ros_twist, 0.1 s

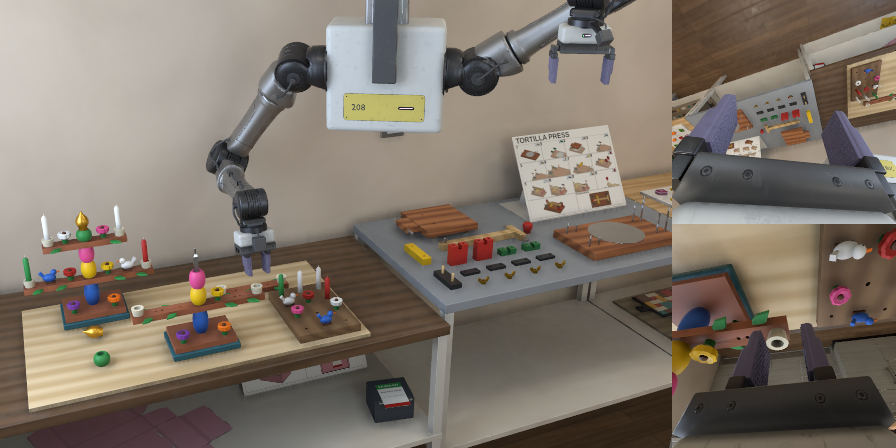R 281 -307 179, 14 8 -99, -51 86 0, 37. L 405 414 719, 0 0 -100, 0 -100 0, 94. Base. Camera 1999 90 1037, -92 -10 -39, -11 99 0

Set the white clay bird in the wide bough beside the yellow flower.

right_twist: {linear: {x: -0.058, y: 0.050, z: -0.012}, angular: {x: -0.07, y: 0.10, z: 1.19}}
right_gripper: {position: 0.037}
left_twist: {linear: {x: 0.000, y: 0.000, z: 0.000}, angular: {x: 0.00, y: 0.00, z: 0.00}}
left_gripper: {position: 0.094}
cmd_vel: {linear: {x: 0.000, y: 0.000}, angular: {z: 0.00}}
